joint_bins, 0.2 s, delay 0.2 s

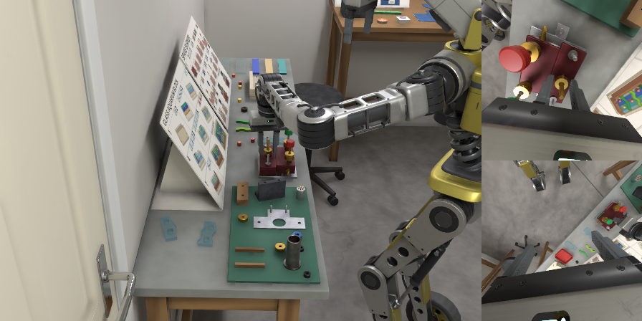R joints 132 7 -91 84 -49 97 -101, 339 36 363, 0 0 -100, 0 100 0, 110. L joints 72 62 -77 99 82 -89 -8, 444 320 60, 0 0 -100, 70 72 0, 32. Torso joints 418. Camera -366 1484 889, 53 -67 -52, -78 -62 1

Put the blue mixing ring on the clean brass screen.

128 128 128 128 128 128 128 255 130 128 129 129 129 125 128 72 128
